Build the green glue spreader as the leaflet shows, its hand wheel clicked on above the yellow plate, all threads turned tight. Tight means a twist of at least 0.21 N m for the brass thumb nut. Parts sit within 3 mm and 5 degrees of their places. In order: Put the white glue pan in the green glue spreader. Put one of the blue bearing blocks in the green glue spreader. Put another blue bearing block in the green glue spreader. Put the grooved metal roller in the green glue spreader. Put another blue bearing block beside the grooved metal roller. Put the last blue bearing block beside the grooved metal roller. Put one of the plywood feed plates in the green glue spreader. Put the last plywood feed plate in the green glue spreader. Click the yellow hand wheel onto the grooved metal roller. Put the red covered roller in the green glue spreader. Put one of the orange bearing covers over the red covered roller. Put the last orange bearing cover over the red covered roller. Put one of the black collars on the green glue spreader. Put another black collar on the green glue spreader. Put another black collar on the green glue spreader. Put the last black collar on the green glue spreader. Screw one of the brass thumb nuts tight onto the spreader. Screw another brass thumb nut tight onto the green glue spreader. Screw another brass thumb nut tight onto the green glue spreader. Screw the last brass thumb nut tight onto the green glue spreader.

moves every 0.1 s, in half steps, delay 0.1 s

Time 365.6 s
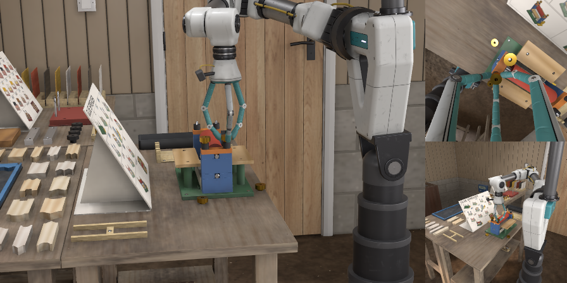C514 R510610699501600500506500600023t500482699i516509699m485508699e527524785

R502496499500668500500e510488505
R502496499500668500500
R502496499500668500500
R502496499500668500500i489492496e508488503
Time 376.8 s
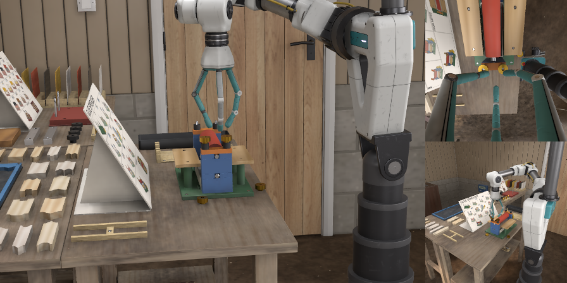C514 R505601694500600500595500468039t500475699i523513700m477513699e524517779

R482496476498404501500
R480496477500404500500
R480496477501404502500
R480498477501404502500
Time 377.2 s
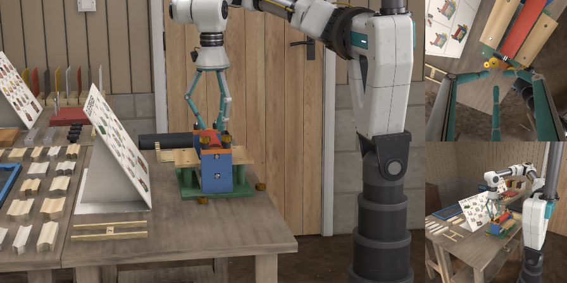C514 R501601691500600500598500519039t500475699i523513700m477513699e521518776

R482500476498402501500e485510486
R480504477500404500500
R480508477500404500500
R480512477500404500500
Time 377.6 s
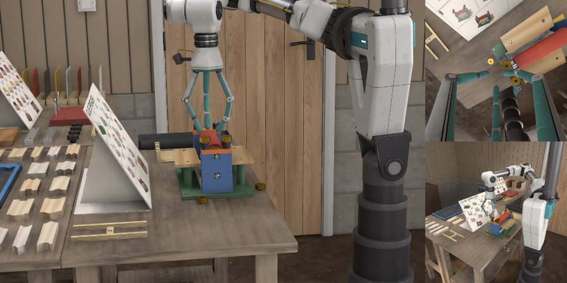C514 R498601687500600500576500565039t500475699i523513700m477513699e518519772

R480522477498404501500
R480536477498404501500
R483562480498416501500e480532483
R488596484501438502500e477544486
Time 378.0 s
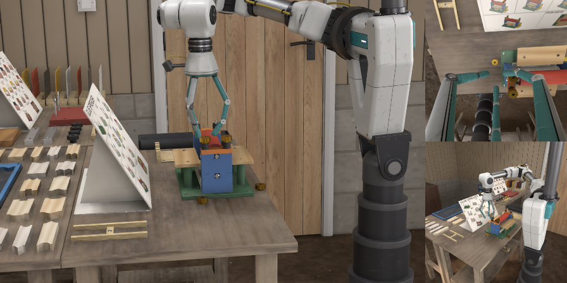C514 R494605684501600499534500594039t500475699i523513700m477513699e514523769

R495624491501464502500e478552487
R500638494
R503634497
R503614497
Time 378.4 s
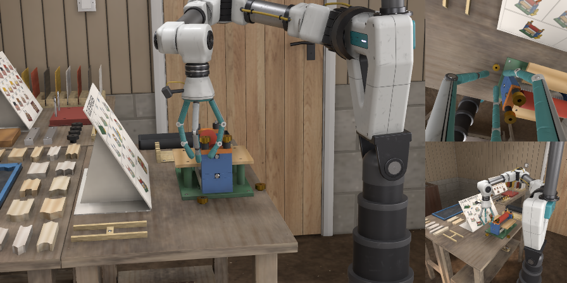C514 R493624683501600500513500599039t500475699i523513700m477513699e510532766

R503588497
R504562499498500501500
R503540500
hold
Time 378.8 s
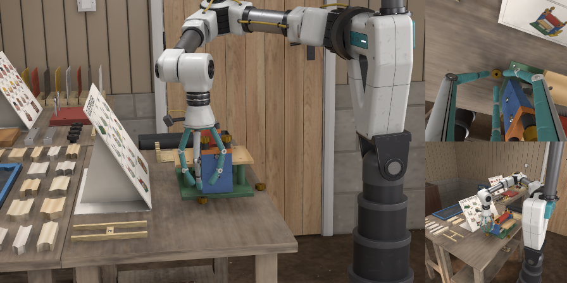C514 R493638683500600500513500599039t500475699i523513700m477513699e509538765

R502508499
hold
hold
hold
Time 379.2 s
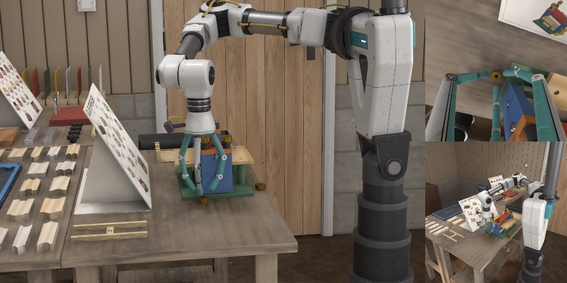C514 R493640683500600500513500599039t500475699i523513700m477513699e509538765

R502510499
R503524500
R503534500
R504536499501502502500e495514491
R503526497
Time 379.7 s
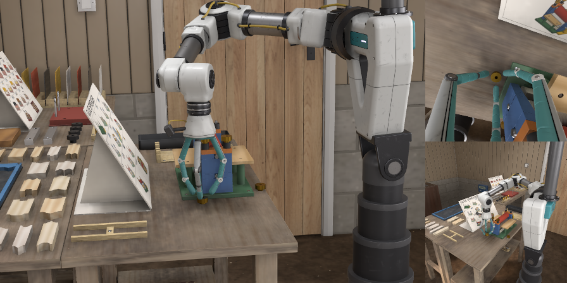C514 R493644683500600500513500599039t500475699i523513700m477513699e508541765

hold
R502504499500500500500
Rt500501500i497499500m502499500
Rt500507500i492496500m507496500
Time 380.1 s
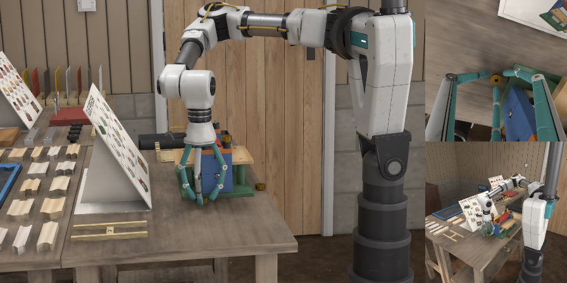C514 R493646683500600500514500599039t500475699i523513700m477513699e508541764

Rt500511500i490495500m510494500
Rt500501500i497498499m503498499
Rt500503498i493496497m507496497
Rt500507497i490494495m510494495
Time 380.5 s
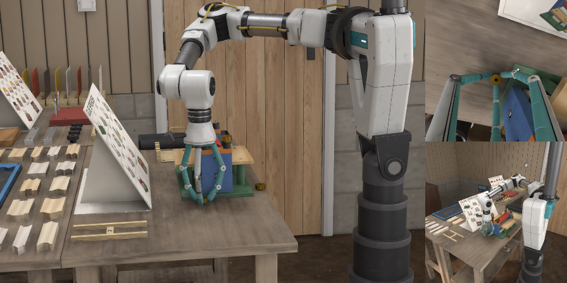C514 R493646683500600500514500599026t500480699i516509699m483510699e508541764

Rm510494497
Ri490495497m510494497
Ri489495497m511494497
hold
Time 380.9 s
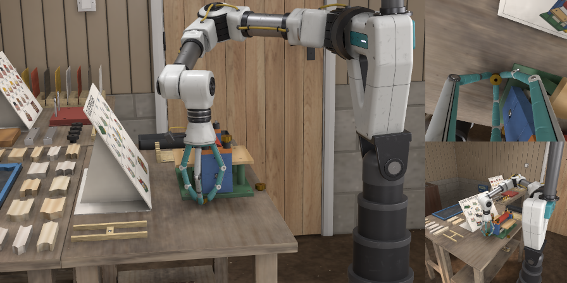C514 R493646683500600500514500599023t500481698i515508698m484509698e508541764

hold
R503472497
R503444497
R502406499
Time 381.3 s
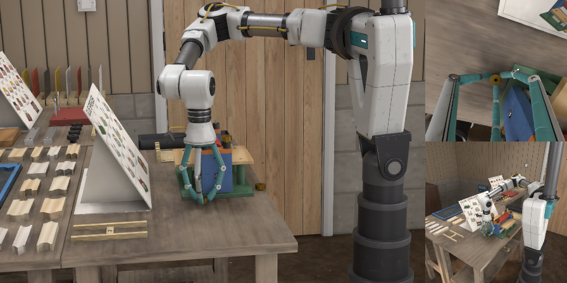C514 R493645683500600500514500599023t500481698i515508699m484509699e508540765

R502380499
R502362499e520438520
R502352499t500508498i488495496m513493496e523434517
R502350506502494499500e527436522
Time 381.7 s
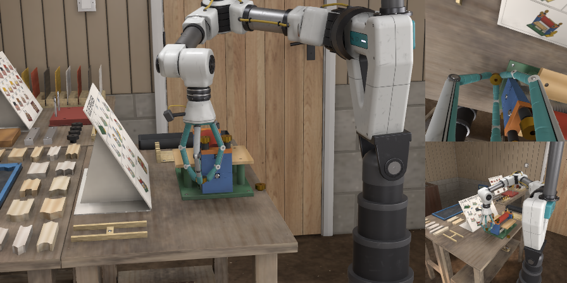C514 R493628683500600500514500599023t500481698i515508699m484509699e511531767

R503352516502486499500e532444528
R502368541502466499500e545458548
R500388569500446500500e559478568
R498422595500428500500e571498584
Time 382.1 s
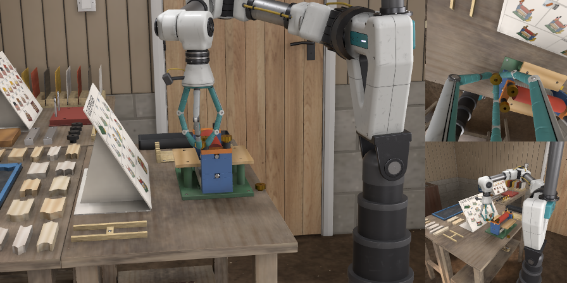C514 R493606686500600500504500600023t500482698i515508699m484509699e517523773

R497454612500416500500e579518593
R497482617502410499500e579528587
R497498620502406499500
R497508620503406500500
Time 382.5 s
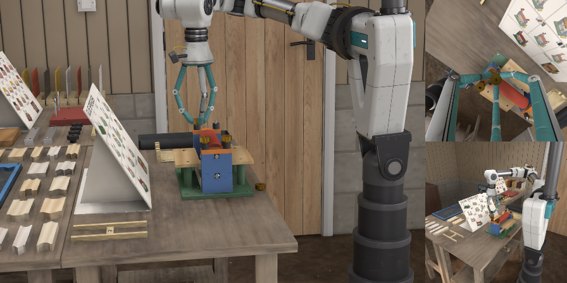C514 R492598703500600499461501592023t500482698i515508699m484509699e529526787

R497510620501406502500
R497512620501406502500
R498512619501406502500
R497512620503406500500
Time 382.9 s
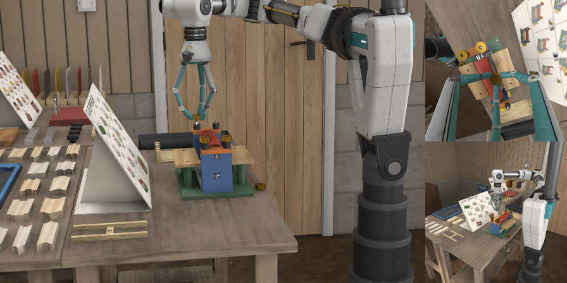C514 R491600722500600499422500562023t500482698i515508699m484509699e542533798

R495512619503406500500
R497512617503406500500
R498512613502410499500
R500510596502422499500
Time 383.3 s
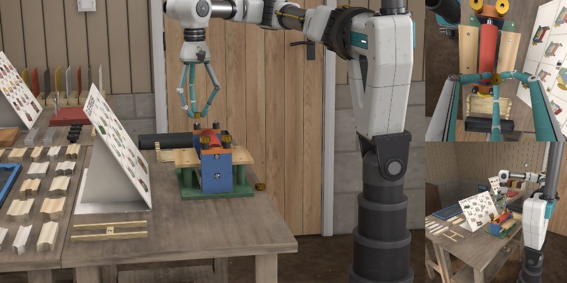C514 R490603741500600499401500517023t500482698i515508699m484509699e555539804

R499510578502438499500
R500514551501458502500
R500518530501474502500i487496496m513492495
hold
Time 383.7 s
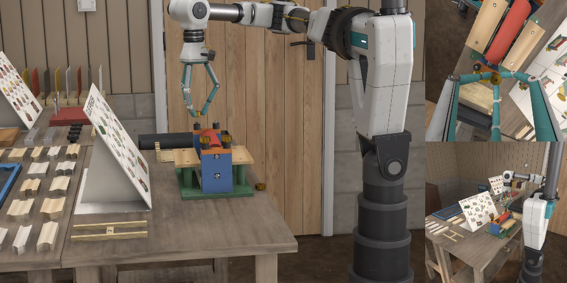C514 R490605753500600499401500484023t500482698i515508699m484509699e561541807

hold
hold
R503498497
hold
hold
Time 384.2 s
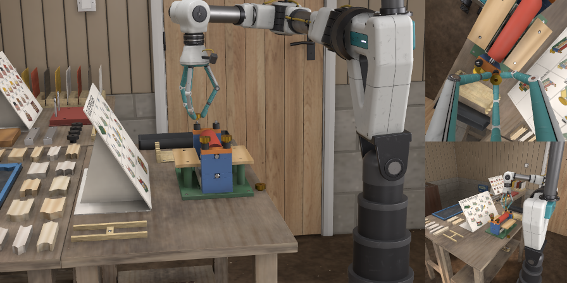C514 R490607754500600500402500481023t500482698i514509699m484509699e561542807

R503498497t500507499i488494496m514493495
R506500498
R507502496
R507504496
R505506496
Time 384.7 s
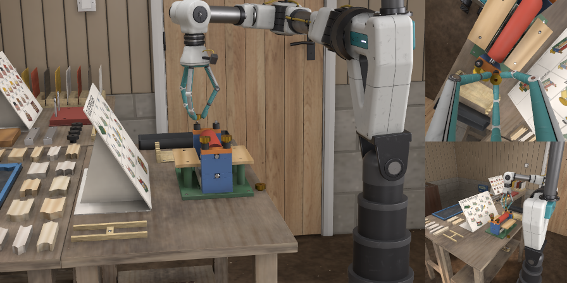C514 R491607754500600500402500481023t500482699i514508699m484509699e562542807

R503508497
R502508499
R502510499
hold
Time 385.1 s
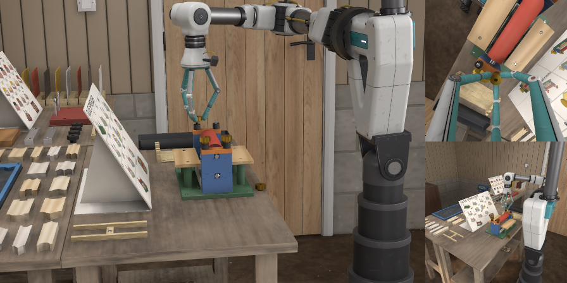C514 R491609754500600500402500481023t500482699i515508699m484510699e562542807

R503504497
R503496497
hold
hold
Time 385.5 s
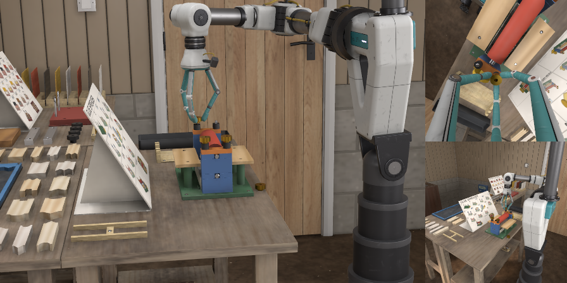C514 R491609754500600500402500481023t500482699i515508699m484510699e562542807

hold
Ri487496496
hold
R503498500500518500500
R503498500500562500500
R502498499500608500500
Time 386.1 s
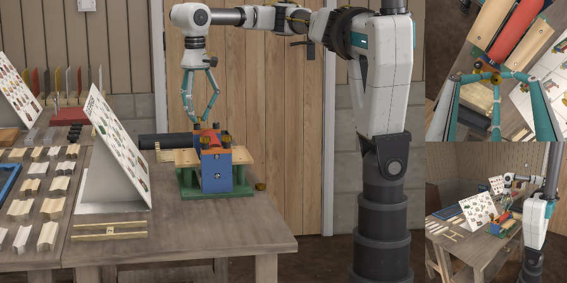C514 R491609754500600500401500489023t500483699i515508699m484510699e562542807

R503498497500642500500
R503498497500656500500
R504498499500662500500
R504498499500662500500
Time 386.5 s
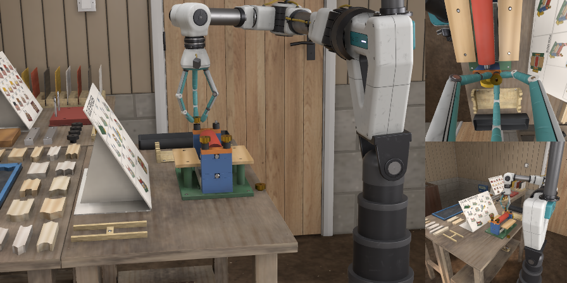C514 R491609754500600500421500562023t500483699i515508699m485511699e562543807

R504498499500664500500t500506498i485496496m513490495
R504498499500664500500
R504498499500664500500
R504496499500664500500e504496502
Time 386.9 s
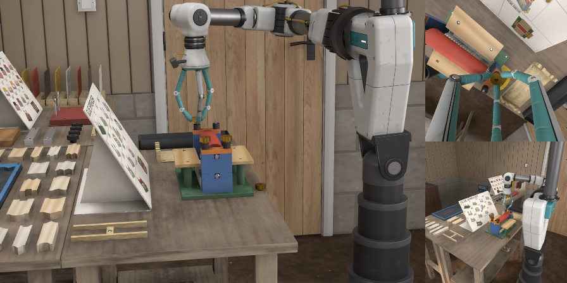C514 R490609754500600500497500600023t500482699i516508699m485511699e562543807

R504498499500662500500i484497495m512490495
R506496498500662500500
R506498498500662500500
R505496496500664500500
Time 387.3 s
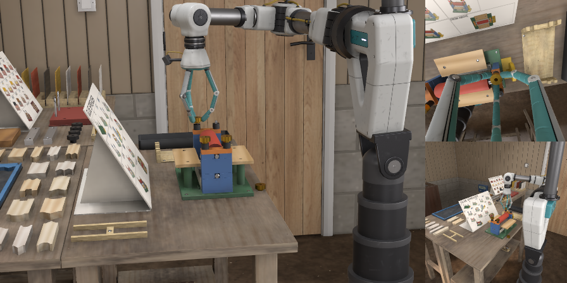C514 R490609754500600500574500567023t500482699i515508699m485510699e562543807

R505496496500664500500
R505496496500664500500
R505496496499662498500
R505496496499662498500
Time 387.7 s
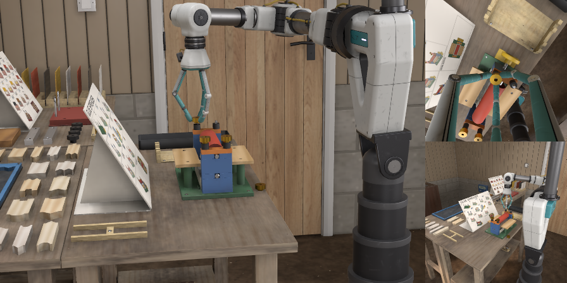C514 R490609754500600500599500486023t500482699i515508699m485509699e562543807

R505496496499664498500i485499496m512491495
R503496495500664500500
R503496495500664500500
R502496496500662500500
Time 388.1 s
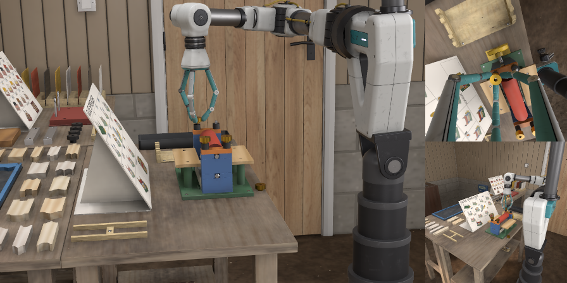C514 R491609754500600500554500416023t500481699i514508699m484509699e562543807

R502496496500662500500
R502496496500662500500
R502496496500664500500i487498496m514493495
R502498499500646500500t500504499i492499498m508495497
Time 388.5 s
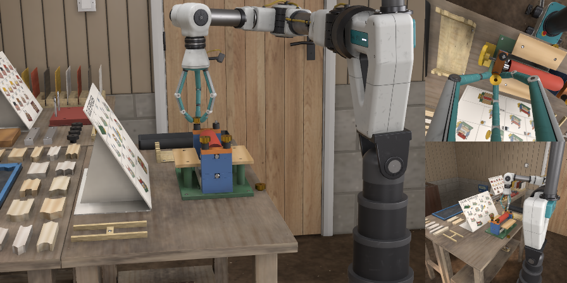C514 R491609754500600500470500404023t500482699i514509699m484509699e562544807

R502498499500604500500t500501500i499500500m501499500
R500500500500540500500t500499500i501500500m499500500
R500500500500462500500t500498500i501501500m499500500
R500500500500398500500t500498500i501502500m498500500
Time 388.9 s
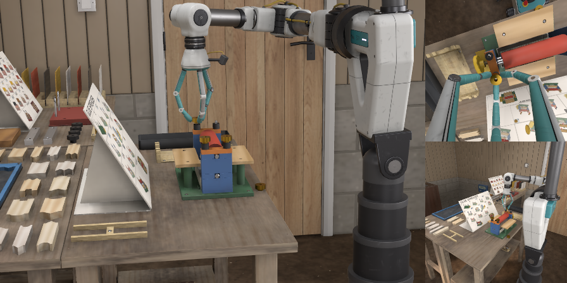C514 R491609754500600500438500421026t500480699i516509699m482510699e561544807

R502500499500358500500t500498500
R502498499500340500500t500499500
R503498497500336500500
R503498497500334500500t500501500
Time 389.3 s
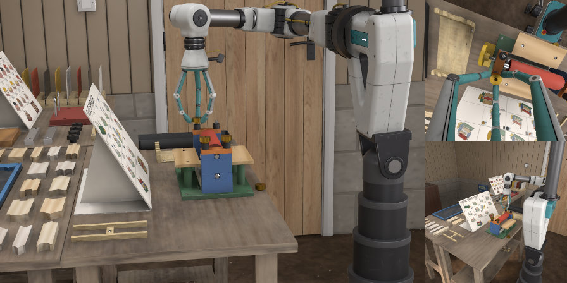C514 R490610754500600500512500401029t500478699i517511699m481510699e561544807

R503496497500334500500i501500500
R502496499501332502500t500499500i503501500m499501500
R502496499501332502500
R502498499500332500500m499501500
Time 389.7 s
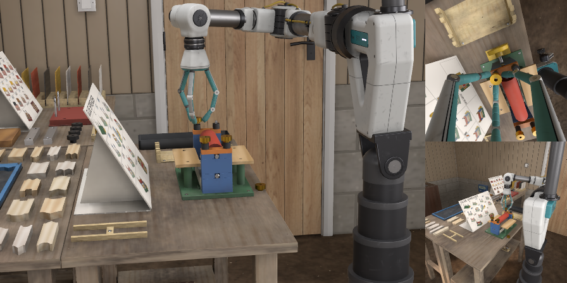C514 R490609754500600500585500447032t500478699i519511699m480510699e561545807

R503498497500332500500m500501500
R503498497500334500500
R503496497498334501500
R502496499500334500500
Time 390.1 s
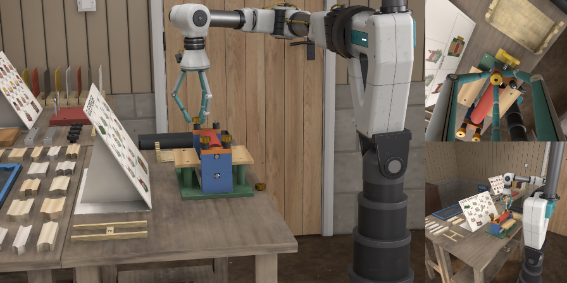C514 R490609754500600500590500543033t500477699i520512699m480511699e561545807

R502498499500332500500
R502498499500332500500
R503498497500332500500
R503498497500332500500
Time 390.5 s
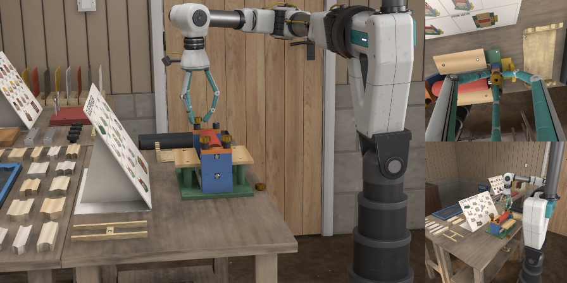C514 R490610754501600500534500594033t500477699i520512699m480511699e561545807

R503496497500332500500
R502496499500334500500
R503498497500334500500
R503498497500334500500
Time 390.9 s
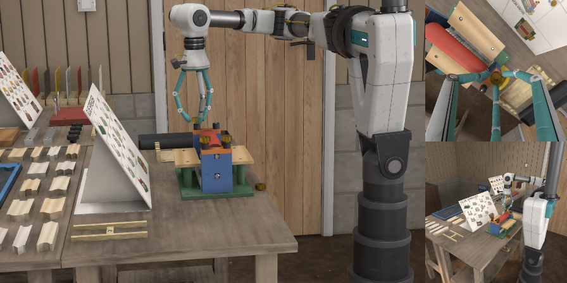C514 R490610754500600500448500586033t500477699i520512699m480511699e561546807

R503496497500332500500
R502496499500332500500
R502498499500332500500
R502498499500350500500t500503500i496498500m503498500
